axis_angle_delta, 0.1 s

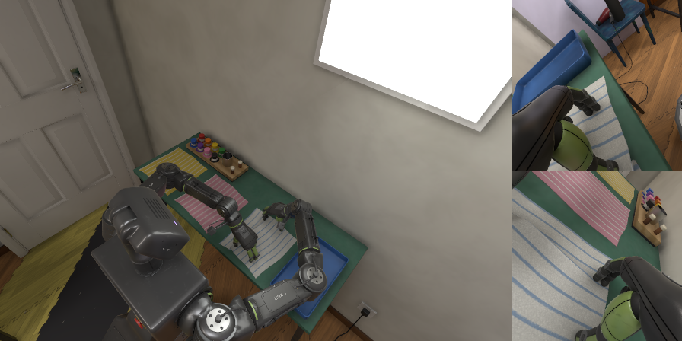R 549 -23 15, 0 0 -100, 1 100 0, 75, tips 15 2 124, 24 91 125, 6 92 125, -10 40 66, -21 39 60. L 357 -24 15, 1 -1 -100, -1 100 -1, 76, tips 15 -1 124, 23 -91 125, 6 -92 125, -9 -40 66, -22 -39 59. Base. Camera -57 -393 1076, 54 44 -72, 67 -74 5

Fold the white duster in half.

right position: 0.0 -0.1 -0.5; rotation: -0.88 0.46 0.07 0.5; gripper: 7.5; thumb: 0.0 0.0 0.0; index: 0.0 0.0 0.1; middle: 0.0 0.1 0.1; ring: 0.0 0.0 0.0; little: 0.0 0.0 0.0
left position: 0.0 0.1 -0.5; rotation: 0.40 0.91 0.04 0.2; gripper: 7.5; thumb: 0.0 -0.1 0.0; index: 0.0 0.0 0.0; middle: 0.0 0.0 0.0; ring: 0.0 0.0 0.0; little: 0.0 0.0 0.0
